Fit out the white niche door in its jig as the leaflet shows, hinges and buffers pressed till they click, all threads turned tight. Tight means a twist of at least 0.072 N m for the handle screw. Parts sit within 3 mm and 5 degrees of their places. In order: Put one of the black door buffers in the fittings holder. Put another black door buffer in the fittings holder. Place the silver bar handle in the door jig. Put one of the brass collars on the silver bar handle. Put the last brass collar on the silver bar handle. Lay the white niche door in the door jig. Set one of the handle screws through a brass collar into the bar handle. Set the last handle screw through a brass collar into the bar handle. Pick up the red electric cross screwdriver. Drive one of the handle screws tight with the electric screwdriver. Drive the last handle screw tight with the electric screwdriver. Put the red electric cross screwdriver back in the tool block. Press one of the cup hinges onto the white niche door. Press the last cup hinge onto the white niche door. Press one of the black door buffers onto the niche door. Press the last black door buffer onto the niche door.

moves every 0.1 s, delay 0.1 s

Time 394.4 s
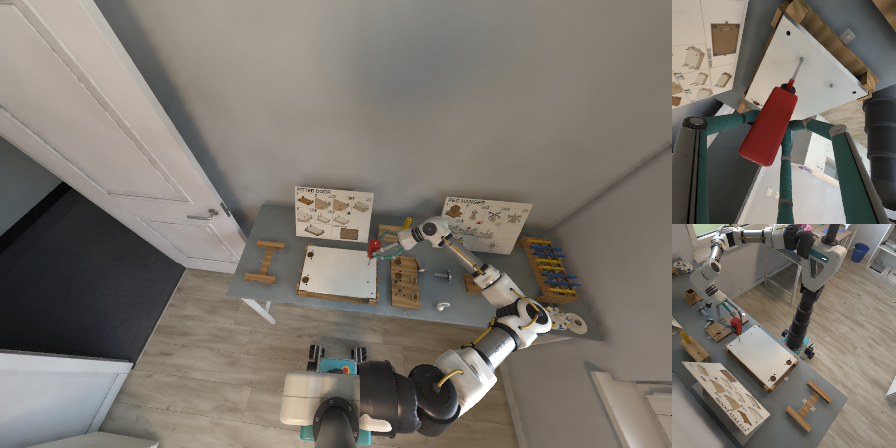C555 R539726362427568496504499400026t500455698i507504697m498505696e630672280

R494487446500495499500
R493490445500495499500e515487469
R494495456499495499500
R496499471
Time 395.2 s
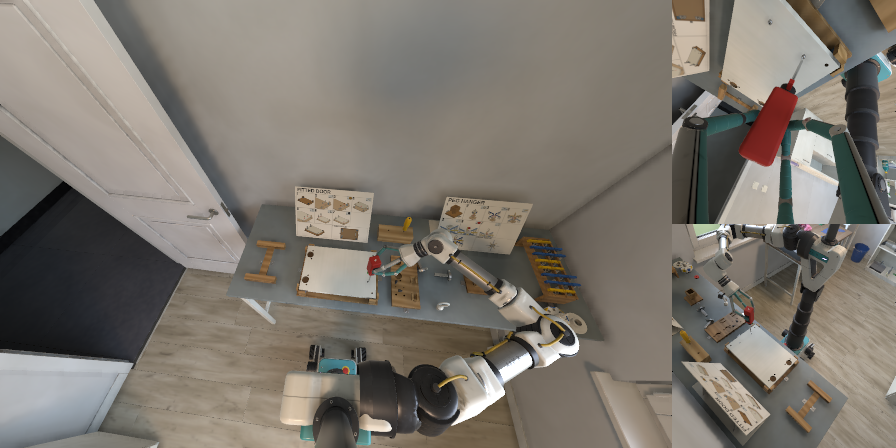C555 R536723341428569490511498401026t500455698i507504697m498505696e635668269

hold
R498502499501499501500
R497505498502500501500
R497507497
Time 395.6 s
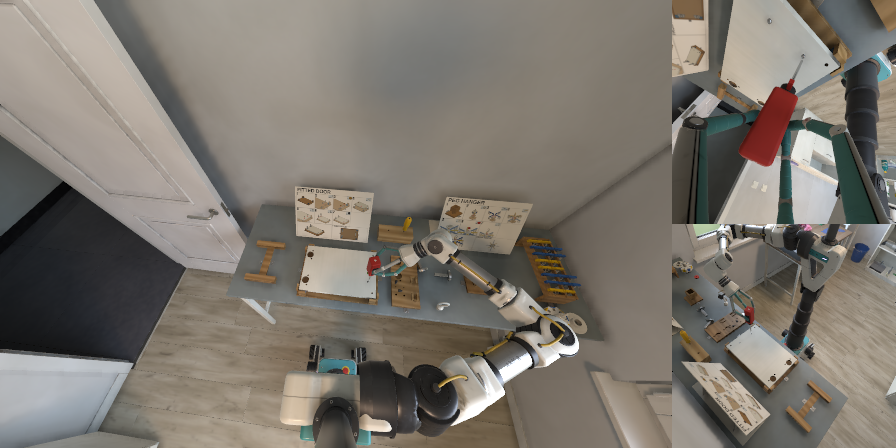C555 R536724341428569490512498401026t500455698i507504697m498505696e636668270

R498506497502500500500
R498505498
R498504499
hold
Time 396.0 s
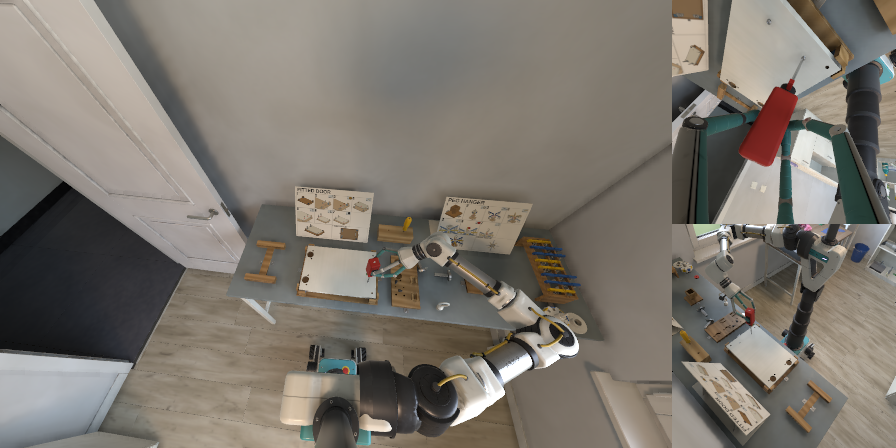C555 R536726340428568491512500401026t500455698i507504697m498505696e636669269

R499501499
hold
hold
R499498499
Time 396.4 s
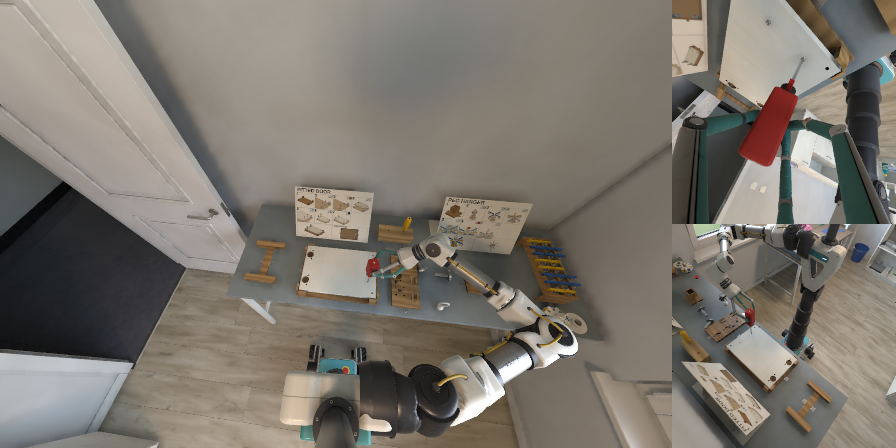C555 R536727340428568491512499401026t500455698i507504697m498505696e636669269

hold
R499499499t500547487i479474484m509473490
R499503499t500549485i476472482m511471488
R499505499t500544488
R499507499i478470482m511469487
R499507498
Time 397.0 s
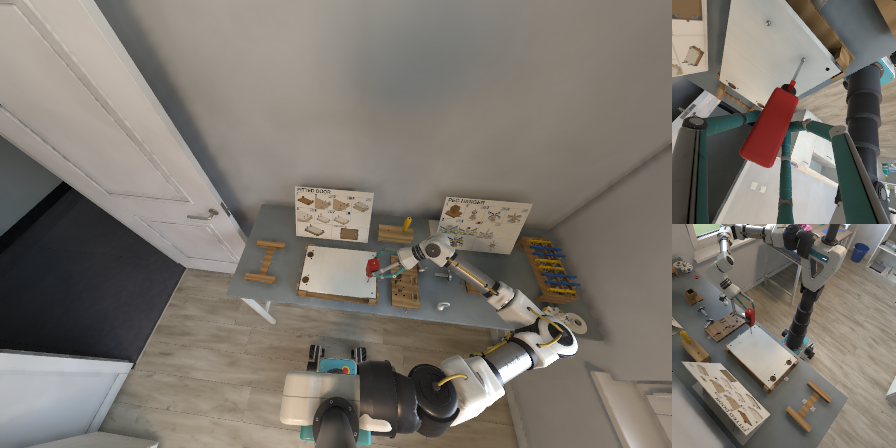C555 R536728341427568492512500401025t500456697i505505697m496505697e636669269

R499505498i481470483m512470488
hold
Ri483470484
hold
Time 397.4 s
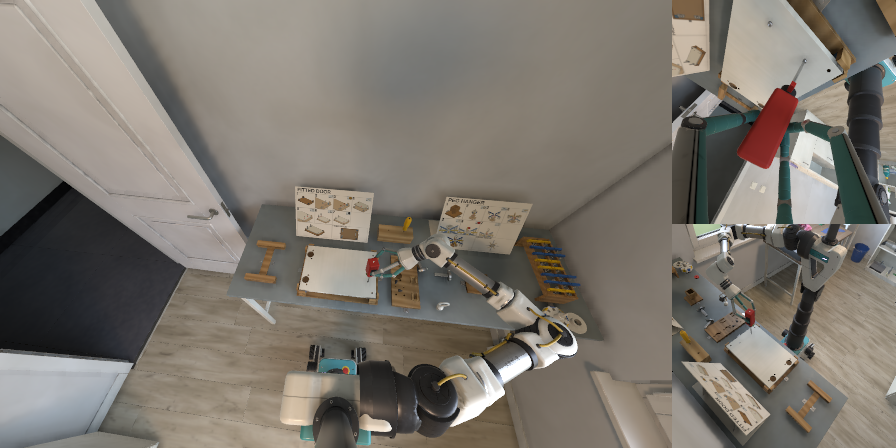C555 R536728341427568492512501401025t500455697i503504697m495504697e636669269

hold
R499503497
hold
hold
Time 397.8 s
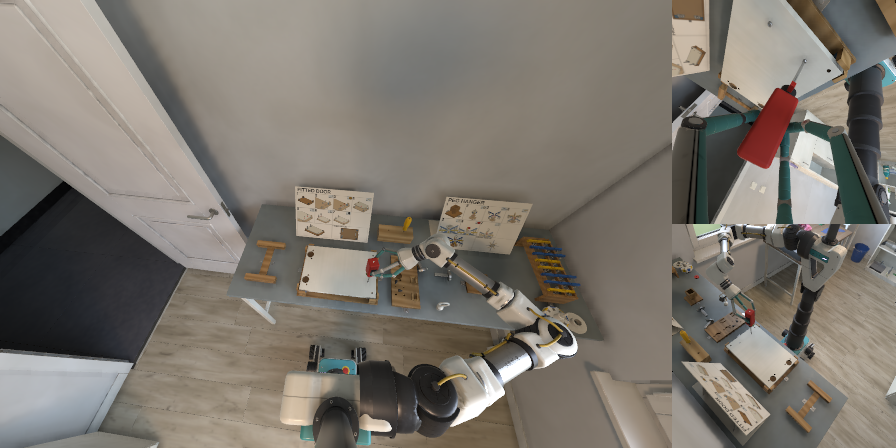C555 R536728341427568492512501401025t500455697i504504697m495504697e636669269

R499503498
R499504498
hold
Ri484470484m514471487
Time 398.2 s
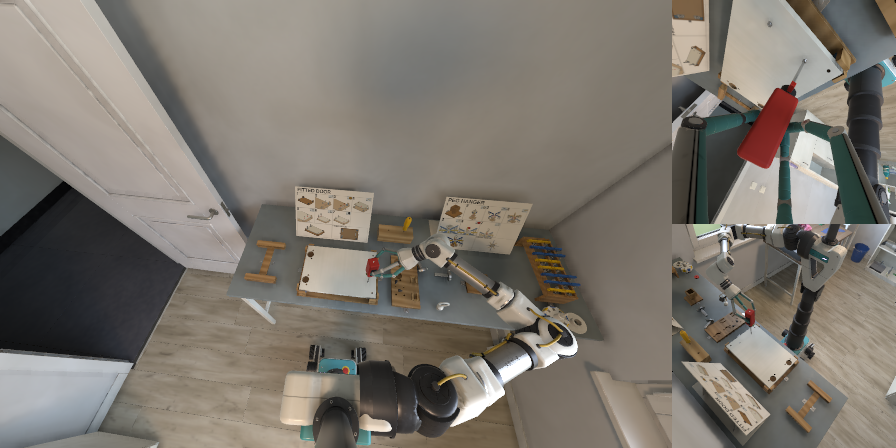C555 R536728341427568492512501401025t500455697i503504697m495504697e636669269

hold
hold
hold
hold
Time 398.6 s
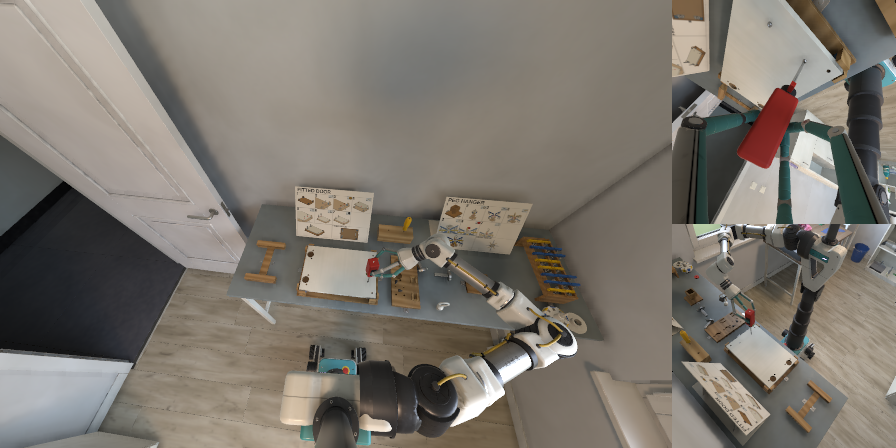C555 R536728341427568492512501401025t500455697i504504697m495504696e636670269

hold
hold
hold
R499504497
